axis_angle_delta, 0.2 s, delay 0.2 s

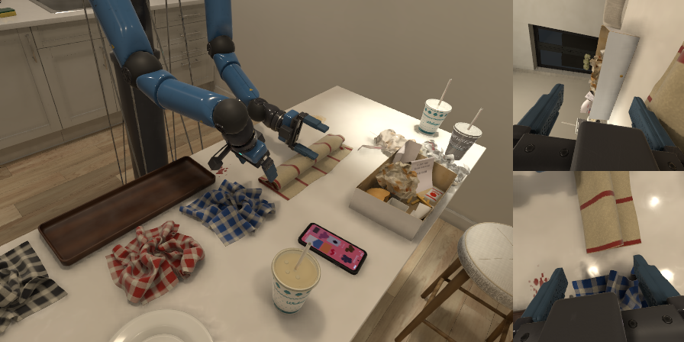R 607 -91 1011, 1 50 -87, 100 -1 0, 94. L 655 123 1022, 99 13 -10, -10 -1 -99, 93. Base. Camera 1044 -642 1560, -49 61 -63, 73 68 9

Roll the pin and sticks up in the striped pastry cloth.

right position: 0.1 0.0 0.0
left position: 0.7 0.0 -0.2; rotation: -0.44 0.89 0.11 0.2; gripper: 9.4
base: 0.0 0.0 0.0
